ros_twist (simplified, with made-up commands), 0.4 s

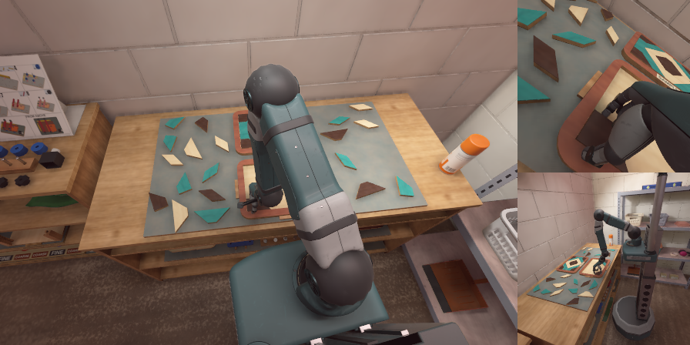R 412 94 42, -14 18 -97, 98 -9 -16, 36, tips 15 13 125, 15 83 125, 6 44 74. Base. Head -13 57. Camera 8 158 906, 53 -12 -84, -22 -98 0

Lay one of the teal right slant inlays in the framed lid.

twist: {linear: {x: 0.021, y: -0.072, z: 0.091}, angular: {x: 0.06, y: -0.06, z: -0.29}}
gripper: {position: 0.036}
thumb: {thumb_x: -0.001, thumb_y: 0.009, thumb_z: 0.000}
index: {index_x: 0.000, index_y: 0.010, index_z: 0.000}
middle: {middle_x: 0.000, middle_y: 0.000, middle_z: 0.000}
cmd_vel: {linear: {x: 0.000, y: 0.000}, angular: {z: 0.000}}
head: {pan: 0.00, tilt: 0.00}
